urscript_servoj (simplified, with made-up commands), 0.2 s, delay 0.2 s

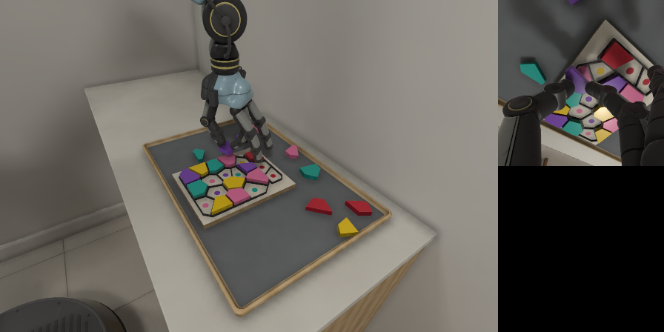R joints -22 48 -21 103 29 34 33, 721 74 87, 1 1 -100, 64 -77 0, 14, tips 0 -21 176, 30 98 175, 0 16 179, -30 94 176. Torso joints 581. Camera 508 -448 444, 37 70 -62, 89 -45 2
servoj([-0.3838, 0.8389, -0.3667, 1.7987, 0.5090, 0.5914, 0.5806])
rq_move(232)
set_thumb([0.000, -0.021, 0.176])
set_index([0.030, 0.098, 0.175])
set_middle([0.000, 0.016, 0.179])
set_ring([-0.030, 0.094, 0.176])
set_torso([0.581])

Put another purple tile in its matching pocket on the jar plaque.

servoj([-0.3359, 0.8216, -0.3951, 1.8879, 0.5805, 0.5456, 0.6598])
rq_move(255)
set_thumb([0.000, -0.007, 0.170])
set_middle([0.000, -0.007, 0.169])
